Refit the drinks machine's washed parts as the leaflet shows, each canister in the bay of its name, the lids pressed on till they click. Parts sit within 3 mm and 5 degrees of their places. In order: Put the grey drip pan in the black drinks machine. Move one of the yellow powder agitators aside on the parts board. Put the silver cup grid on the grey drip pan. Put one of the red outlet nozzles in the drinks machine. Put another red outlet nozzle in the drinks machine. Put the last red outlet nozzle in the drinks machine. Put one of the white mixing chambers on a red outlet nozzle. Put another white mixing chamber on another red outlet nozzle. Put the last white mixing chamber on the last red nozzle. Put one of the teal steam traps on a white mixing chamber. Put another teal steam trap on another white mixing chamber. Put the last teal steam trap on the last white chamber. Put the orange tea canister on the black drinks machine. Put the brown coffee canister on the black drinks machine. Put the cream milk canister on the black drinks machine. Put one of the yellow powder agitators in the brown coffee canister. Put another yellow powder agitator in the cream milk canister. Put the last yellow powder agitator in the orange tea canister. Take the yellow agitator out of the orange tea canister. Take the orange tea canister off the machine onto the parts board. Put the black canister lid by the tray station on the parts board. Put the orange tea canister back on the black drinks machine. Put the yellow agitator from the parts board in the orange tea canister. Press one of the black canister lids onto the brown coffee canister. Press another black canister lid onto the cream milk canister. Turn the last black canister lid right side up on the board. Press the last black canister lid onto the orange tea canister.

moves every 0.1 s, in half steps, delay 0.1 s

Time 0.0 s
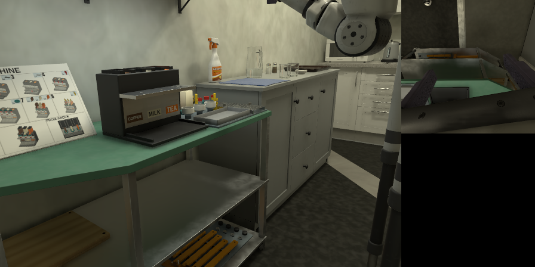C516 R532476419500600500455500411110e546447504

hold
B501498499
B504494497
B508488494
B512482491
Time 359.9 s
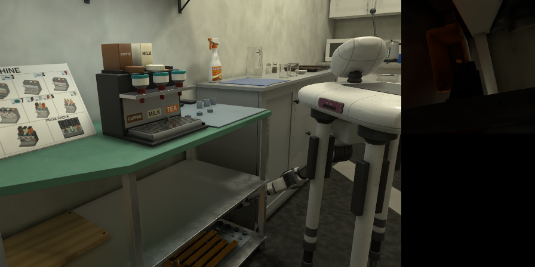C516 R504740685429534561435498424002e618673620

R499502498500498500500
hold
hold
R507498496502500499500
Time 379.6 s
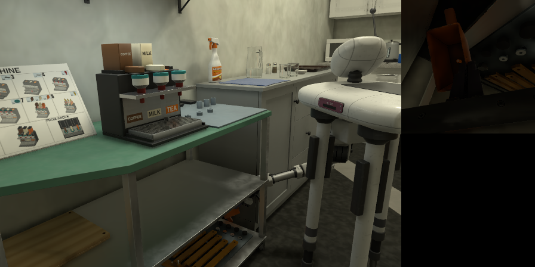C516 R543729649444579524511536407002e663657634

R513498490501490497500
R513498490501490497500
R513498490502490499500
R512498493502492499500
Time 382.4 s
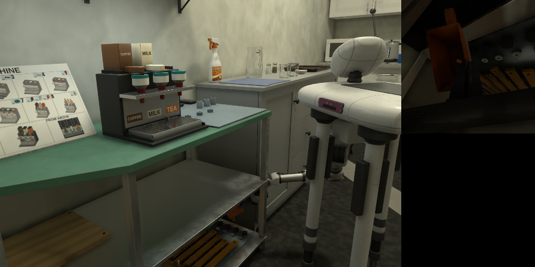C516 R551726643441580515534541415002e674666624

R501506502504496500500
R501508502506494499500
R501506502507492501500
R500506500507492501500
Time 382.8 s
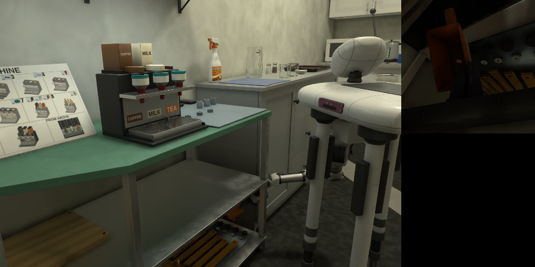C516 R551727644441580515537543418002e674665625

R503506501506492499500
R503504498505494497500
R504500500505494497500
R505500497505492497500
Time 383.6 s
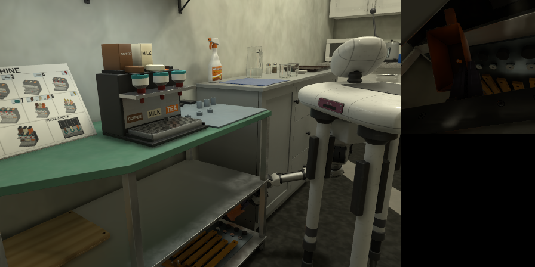C516 R553728644443581515548548427002e675661628

R508502498504492495500
R508500498504492495500
R508500498503494498500
R509500495503492498500
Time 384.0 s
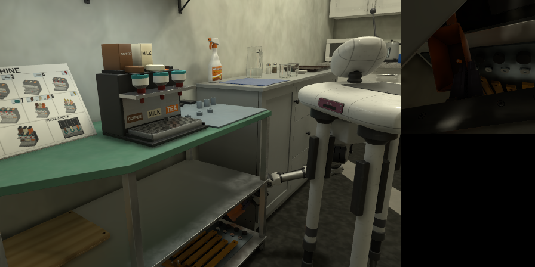C516 R554729643445582514553548430002e675659629

R510500497503492498500
R507498496503492496500
R507498496503492496500
R509498495504492495500
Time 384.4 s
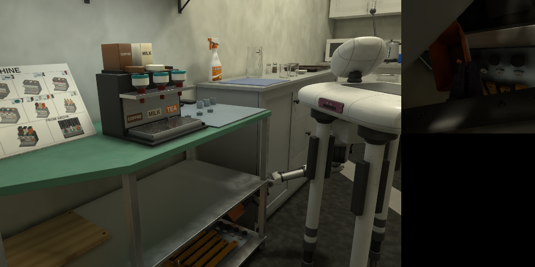C516 R556729642446583513559548435002e675655631

R510498494503492498500
R509498492503490498500
R509498495503490496500
R509498495503492496500
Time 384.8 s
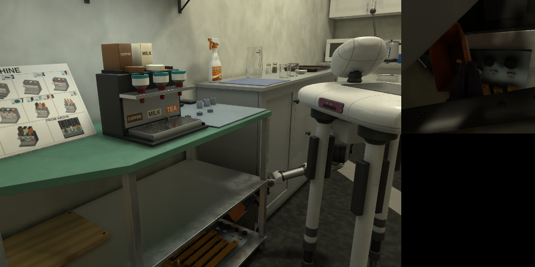C516 R558728641447584511564548440002e676652633

R510498494501492497500
R511498496501492497500
R511498496500492496500
R513498495500492496500
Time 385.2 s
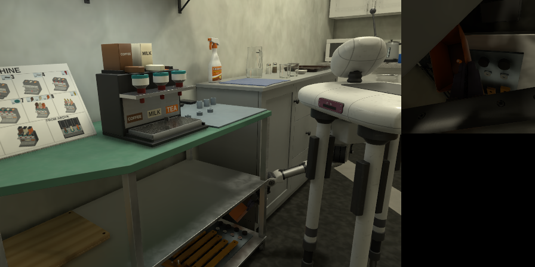C516 R560728640449586508569546444002e676648635

R513496495501492497500
R510496494501490497500
R510498497501490497500
R510498497501492497500
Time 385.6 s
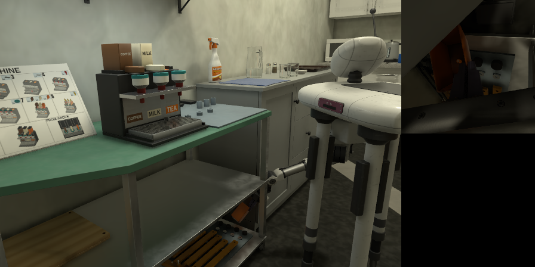C516 R563728639451587505573544449002e676645636

R510498494501492497500
R507498496
hold
hold
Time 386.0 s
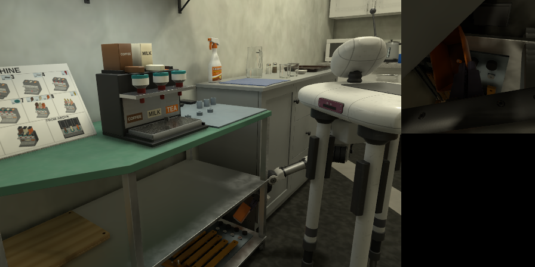C516 R564728638452588504576543452002e676642637

hold
Re506516490
Re514540476
R498498501e519556464
Re518562458
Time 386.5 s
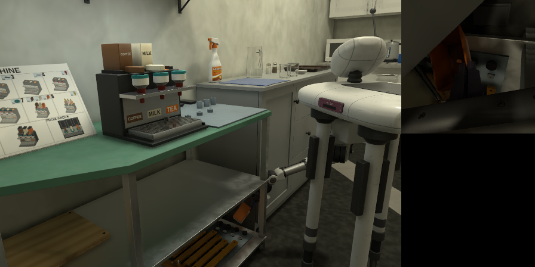C516 R564728638452588504576543452002e678646635

R499498503501500502500e514560455
Re511544466
hold
R500498500
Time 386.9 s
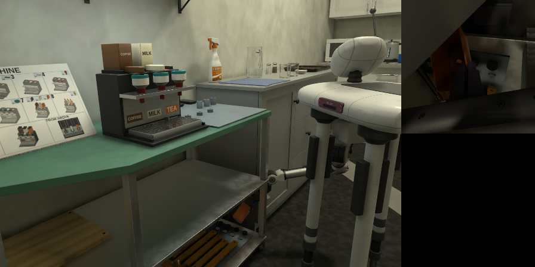C516 R564728638452588503576543452002e681658627

hold
hold
hold
R500502500503496501500
R502504499504492503500
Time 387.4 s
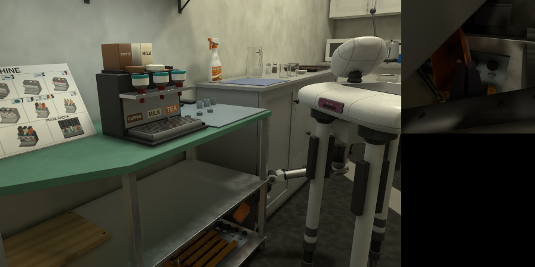C516 R564728638452588504576544452002e681658627

R504504500505490504500
R504502500505490504500
R505500497504490503500
R509502495504490503500
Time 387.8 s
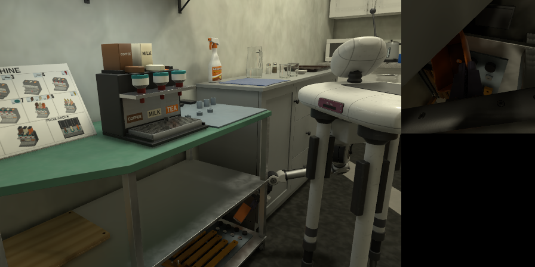C516 R565728638450587503578547459002e682656627

R516500491502490503500
R520500487497494504500
R522496486493498504500
R521496484490502503500
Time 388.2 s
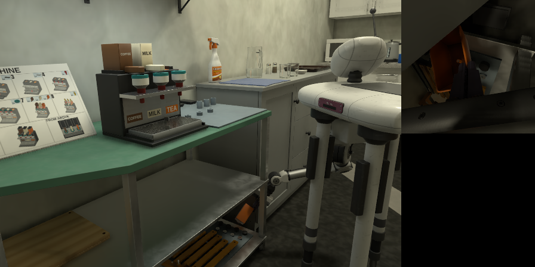C516 R569729636448585499580548463002e686654626

R517494490490506503500
R511494491492506502500
R509492492491508500500
R508492493491508500500
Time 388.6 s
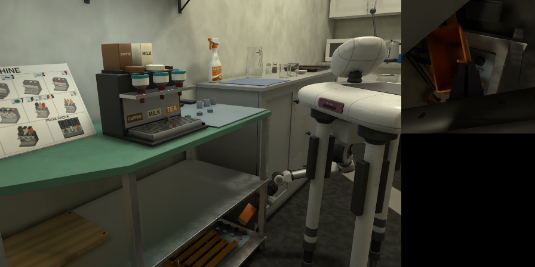C516 R572727633447585496577546456002e690654624

R506494494490508503500
R506494494492508502500
R506494494492508502500
R504492495492508502500
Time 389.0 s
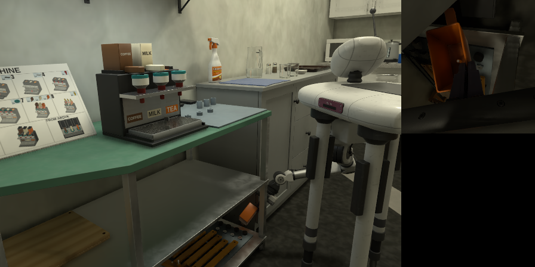C516 R573726632446584494574544449002e692654622

R505494497492508502500
R505494497492508502500
R504494495492508502500
R503494496492508502500
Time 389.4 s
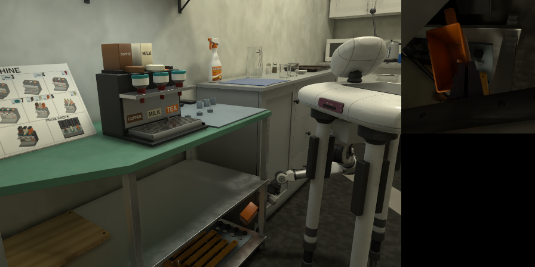C516 R574725632445583492571542443002e693654621

R503494496493508499500
R503494496493508499500
R503494496492510502500
R503496496492510502500
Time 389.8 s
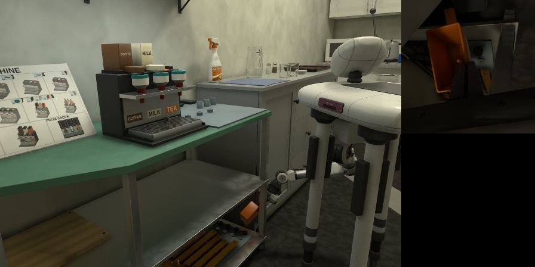C516 R575724631444582491566538435002e695655619

R503496496493508499500
R503496496493508499500
R503494498492508502500
R505496497492508502500
